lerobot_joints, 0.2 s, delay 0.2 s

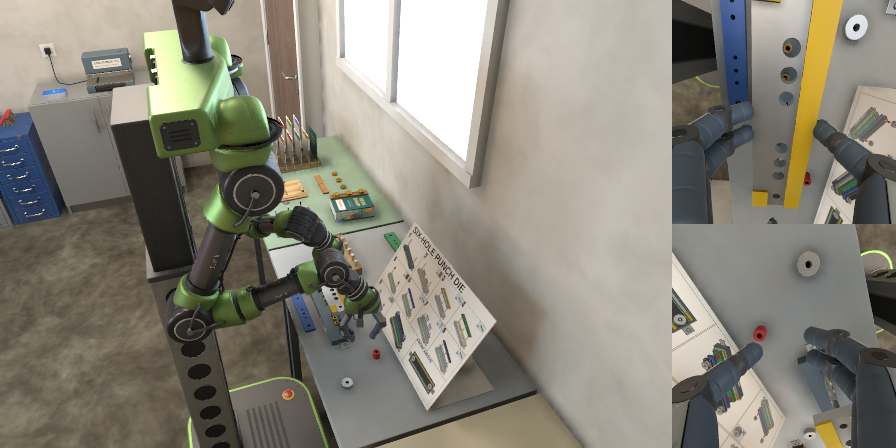R joints 4 -34 141 -11 -68 -164, 305 -256 937, 0 0 -100, -94 33 0, 38, tips 0 -28 146, 12 26 146, -12 28 147. L joints -64 -9 126 -35 -95 -126, 283 -50 949, 0 0 -100, 100 0 0, 51, tips 0 34 145, 12 -34 146, -12 -34 146. Torso joints 688. Base. Camera -26 -1121 1935, 24 78 -57, 95 -31 -2
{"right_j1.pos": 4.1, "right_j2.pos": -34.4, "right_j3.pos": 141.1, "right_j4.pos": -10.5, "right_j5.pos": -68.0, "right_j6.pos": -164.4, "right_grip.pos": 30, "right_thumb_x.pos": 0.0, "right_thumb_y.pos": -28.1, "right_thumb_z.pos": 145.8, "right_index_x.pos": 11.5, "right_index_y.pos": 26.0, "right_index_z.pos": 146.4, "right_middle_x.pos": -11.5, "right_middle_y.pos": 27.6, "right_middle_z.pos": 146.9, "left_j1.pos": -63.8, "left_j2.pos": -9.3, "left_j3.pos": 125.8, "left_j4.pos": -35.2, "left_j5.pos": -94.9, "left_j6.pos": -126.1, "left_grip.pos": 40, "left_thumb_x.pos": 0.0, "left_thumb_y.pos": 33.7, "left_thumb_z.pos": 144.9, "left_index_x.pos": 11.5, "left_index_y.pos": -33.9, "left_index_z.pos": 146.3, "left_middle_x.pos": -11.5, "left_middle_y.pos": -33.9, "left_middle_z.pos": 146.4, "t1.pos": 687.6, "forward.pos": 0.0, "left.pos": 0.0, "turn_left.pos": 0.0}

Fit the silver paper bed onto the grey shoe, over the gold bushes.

{"right_j1.pos": 4.1, "right_j2.pos": -34.4, "right_j3.pos": 141.1, "right_j4.pos": -10.5, "right_j5.pos": -67.9, "right_j6.pos": -164.4, "right_grip.pos": 30, "right_thumb_x.pos": 0.0, "right_thumb_y.pos": -28.8, "right_thumb_z.pos": 145.7, "right_index_x.pos": 11.5, "right_index_y.pos": 25.8, "right_index_z.pos": 146.2, "right_middle_x.pos": -11.5, "right_middle_y.pos": 27.5, "right_middle_z.pos": 146.9, "left_j1.pos": -63.9, "left_j2.pos": -9.7, "left_j3.pos": 125.0, "left_j4.pos": -35.0, "left_j5.pos": -94.0, "left_j6.pos": -125.3, "left_grip.pos": 28, "left_thumb_x.pos": 0.0, "left_thumb_y.pos": 17.5, "left_thumb_z.pos": 141.5, "left_index_x.pos": 11.5, "left_index_y.pos": -20.2, "left_index_z.pos": 143.5, "left_middle_x.pos": -11.5, "left_middle_y.pos": -20.2, "left_middle_z.pos": 143.6, "t1.pos": 687.7, "forward.pos": 0.2, "left.pos": -0.1, "turn_left.pos": 0.0}
